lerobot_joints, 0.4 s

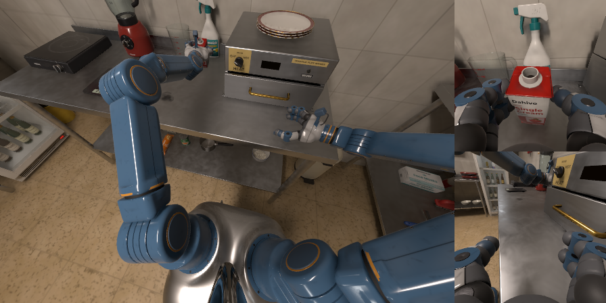R joints 39 25 26 122 69 53 -53, 457 -98 88, 33 92 -21, 94 -34 0, 85, tips 0 -55 116, 15 53 117, -15 53 117. L joints 16 47 10 70 12 -25 50, 792 341 134, 97 20 -13, 20 -98 -4, 47, tips 0 36 116, 16 -34 117, -15 -32 117. Torso joints 75. Camera 47 17 495, 51 13 -85, 25 -97 0
{"right_j1.pos": 39.1, "right_j2.pos": 24.7, "right_j3.pos": 26.3, "right_j4.pos": 121.7, "right_j5.pos": 68.7, "right_j6.pos": 53.0, "right_j7.pos": -53.4, "right_grip.pos": 74, "right_thumb_x.pos": 0.0, "right_thumb_y.pos": -54.8, "right_thumb_z.pos": 116.1, "right_index_x.pos": 15.4, "right_index_y.pos": 53.0, "right_index_z.pos": 117.2, "right_middle_x.pos": -15.2, "right_middle_y.pos": 53.1, "right_middle_z.pos": 117.2, "left_j1.pos": 15.6, "left_j2.pos": 47.4, "left_j3.pos": 10.2, "left_j4.pos": 69.8, "left_j5.pos": 12.5, "left_j6.pos": -24.7, "left_j7.pos": 49.7, "left_grip.pos": 41, "left_thumb_x.pos": 0.0, "left_thumb_y.pos": 36.3, "left_thumb_z.pos": 115.8, "left_index_x.pos": 15.8, "left_index_y.pos": -34.5, "left_index_z.pos": 117.1, "left_middle_x.pos": -15.1, "left_middle_y.pos": -31.8, "left_middle_z.pos": 117.0, "t1.pos": 75.3}

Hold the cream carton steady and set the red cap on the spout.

{"right_j1.pos": 39.1, "right_j2.pos": 24.6, "right_j3.pos": 26.3, "right_j4.pos": 121.7, "right_j5.pos": 68.7, "right_j6.pos": 53.0, "right_j7.pos": -53.4, "right_grip.pos": 75, "right_thumb_x.pos": 0.0, "right_thumb_y.pos": -55.9, "right_thumb_z.pos": 115.9, "right_index_x.pos": 15.4, "right_index_y.pos": 53.4, "right_index_z.pos": 117.1, "right_middle_x.pos": -15.2, "right_middle_y.pos": 53.5, "right_middle_z.pos": 117.2, "left_j1.pos": 14.3, "left_j2.pos": 53.4, "left_j3.pos": 10.0, "left_j4.pos": 56.4, "left_j5.pos": 12.8, "left_j6.pos": -19.7, "left_j7.pos": 48.5, "left_grip.pos": 28, "left_thumb_x.pos": 0.0, "left_thumb_y.pos": 27.5, "left_thumb_z.pos": 113.3, "left_index_x.pos": 14.8, "left_index_y.pos": -24.6, "left_index_z.pos": 114.2, "left_middle_x.pos": -14.9, "left_middle_y.pos": -28.2, "left_middle_z.pos": 116.3, "t1.pos": 75.3}
